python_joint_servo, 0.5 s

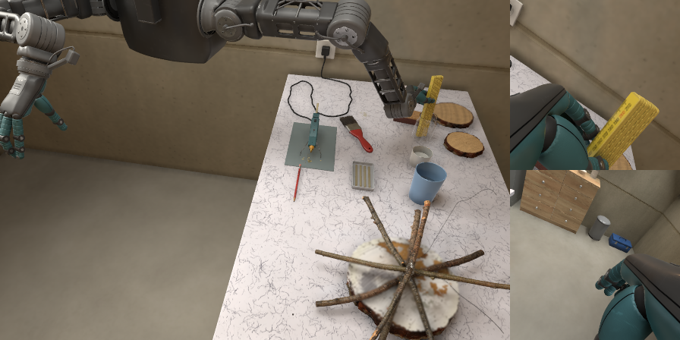R joints 94 17 -82 90 -123 87 -102, 597 30 355, 4 7 -100, 100 -9 3, 96, tips 15 -12 123, 21 106 124, 4 106 125, -13 107 122. L joints -5 101 -107 75 -91 47 53, -280 846 157, -54 77 -34, 81 58 2, 10, tips 14 -31 124, 21 -57 125, 3 -56 125, -12 -56 122. Torso joints 337. Base. Camera 1028 726 870, -68 -29 -67, -39 92 0
right.servo_j([1.642, 0.297, -1.431, 1.575, -2.151, 1.518, -1.772])
right.gripper.move(0.096)
right.move_thumb(0.015, -0.012, 0.123)
right.move_index(0.021, 0.106, 0.124)
right.move_middle(0.004, 0.106, 0.125)
right.move_ring(-0.013, 0.107, 0.122)
left.servo_j([-0.082, 1.757, -1.869, 1.301, -1.590, 0.825, 0.927])
left.gripper.move(0.010)
left.move_thumb(0.014, -0.031, 0.124)
left.move_index(0.021, -0.057, 0.125)
left.move_middle(0.003, -0.056, 0.125)
left.move_ring(-0.012, -0.056, 0.122)
torso.move(0.337)
base.move(0.000, 0.000, 0.000)

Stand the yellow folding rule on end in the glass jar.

left.servo_j([-0.081, 1.759, -1.869, 1.302, -1.590, 0.825, 0.926])
left.gripper.move(0.029)
left.move_thumb(0.014, -0.021, 0.124)
left.move_index(0.021, -0.069, 0.125)
left.move_middle(0.003, -0.068, 0.125)
left.move_ring(-0.013, -0.067, 0.122)
